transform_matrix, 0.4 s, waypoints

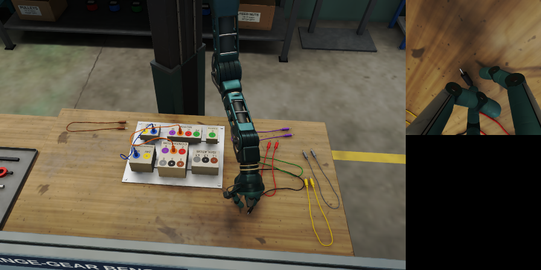R 438 -327 862, 15 -15 -98, -66 72 -21, 35, tips 0 30 107, 17 10 153, -24 14 155. Base. Camera 621 -827 1866, -38 51 -77, 80 60 0
matrix: -0.735 -0.662 0.146 0.438 -0.678 0.720 -0.148 -0.327 -0.007 -0.208 -0.978 0.862; gripper: 0.035; thumb: 0.000 0.030 0.107; index: 0.017 0.010 0.153; middle: -0.024 0.014 0.155
base: 0.000 0.000 0.000

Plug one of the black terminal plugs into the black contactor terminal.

matrix: -0.759 -0.642 0.110 0.434 -0.651 0.742 -0.159 -0.319 0.020 -0.192 -0.981 0.893; middle: -0.024 0.014 0.156
